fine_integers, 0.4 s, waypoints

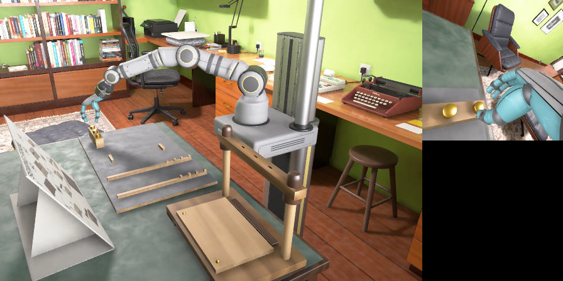R 608 -370 94, 8 9 -99, 75 -67 0, 32, tips 13 17 105, 20 62 106, 5 62 105. Base. Camera 830 1055 620, -44 -79 -42, -87 49 0
60805,-37021,9440,-28165,-12603,-1776,3206,1266,1716,10453,1981,6191,10551,550,6174,10527,0,0,0

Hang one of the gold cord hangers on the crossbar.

60728,-36823,9399,-28161,-12600,-1781,3179,1309,1730,10434,1958,6114,10478,547,6210,10523,1,-6,0
